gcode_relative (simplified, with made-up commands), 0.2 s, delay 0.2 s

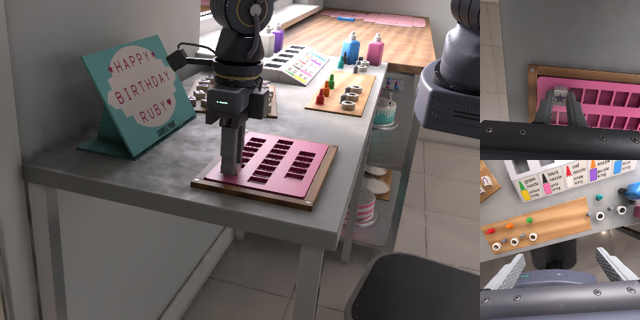R 365 -95 270, 0 0 -100, 0 -100 0, 110. L 337 628 27, 0 0 -100, 18 -98 0, 19. Camera 16 1236 322, 42 -82 -39, -88 -48 6

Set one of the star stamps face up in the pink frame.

T2 G91 G1 X0.0 Y0.0 Z0.0 A0.0 B0.0 C0.0 S34.0
